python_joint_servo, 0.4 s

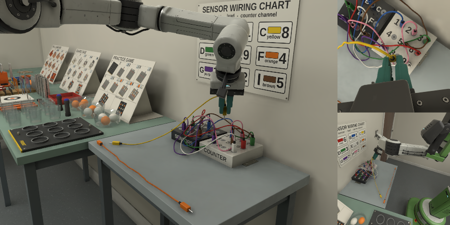R joints -33 90 100 87 -64 -88 -107, 896 -25 175, 30 35 -89, 76 -65 0, 11. Torso joints 482. Base. Camera 289 -680 418, 50 82 -28, 85 -52 0
arm.servo_j([-0.573, 1.573, 1.740, 1.527, -1.122, -1.533, -1.871])
arm.gripper.move(0.011)
torso.move(0.482)
base.move(0.000, 0.000, 0.000)

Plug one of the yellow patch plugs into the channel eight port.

arm.servo_j([-0.511, 1.496, 1.839, 1.500, -0.969, -1.502, -1.972])
arm.gripper.move(0.000)
torso.move(0.484)
